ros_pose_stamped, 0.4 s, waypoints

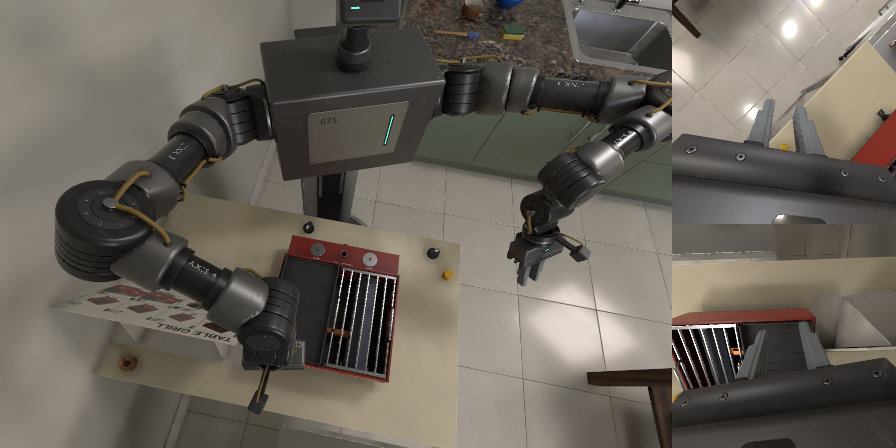R 556 -253 267, 10 -7 -99, -20 -98 5, 37. L 489 361 275, 49 9 -87, 18 -98 0, 25. Base. Camera 613 -175 1027, -42 13 -90, 21 98 5
right_pose: {position: {x: 0.5561, y: -0.2527, z: 0.2668}, orientation: {x: 0.993, y: -0.098, z: 0.053, w: 0.032}}
right_gripper: {position: 0.0371}
left_pose: {position: {x: 0.4894, y: 0.3607, z: 0.2745}, orientation: {x: -0.962, y: -0.085, z: -0.258, w: 0.024}}
left_gripper: {position: 0.0248}
base: {forward: 0.0000, left: 0.0000, turn_left: 0.000}

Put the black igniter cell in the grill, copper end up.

right_pose: {position: {x: 0.5543, y: -0.3973, z: 0.2295}, orientation: {x: 0.999, y: -0.016, z: -0.027, w: 0.021}}
left_pose: {position: {x: 0.4895, y: 0.3609, z: 0.2744}, orientation: {x: -0.962, y: -0.085, z: -0.258, w: 0.024}}
base: {forward: 0.0001, left: 0.0000, turn_left: 0.000}
